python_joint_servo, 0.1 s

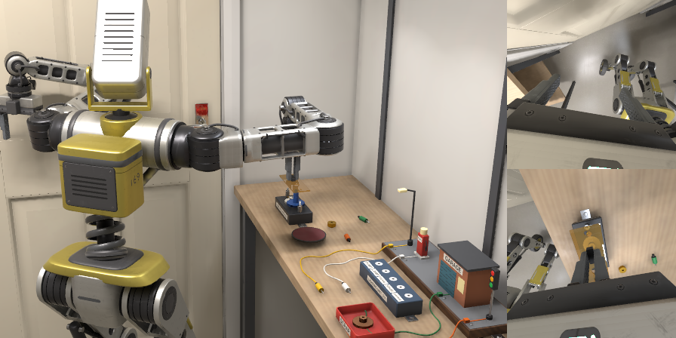R joints 95 61 -94 97 -88 90 2, 456 -323 117, 0 0 -100, 56 -83 0, 11. L joints 99 -14 58 139 -122 -104 -131, 168 384 245, 0 0 -100, 0 -100 0, 110. Torso joints 360. Base. Camera -1456 -842 846, 89 30 -34, 32 -95 1
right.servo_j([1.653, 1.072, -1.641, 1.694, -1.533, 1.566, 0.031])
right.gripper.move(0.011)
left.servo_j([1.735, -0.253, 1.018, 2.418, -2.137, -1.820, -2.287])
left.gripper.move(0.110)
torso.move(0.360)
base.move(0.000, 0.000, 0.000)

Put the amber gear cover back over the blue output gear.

right.servo_j([1.642, 1.075, -1.645, 1.696, -1.538, 1.555, 0.030])
right.gripper.move(0.000)
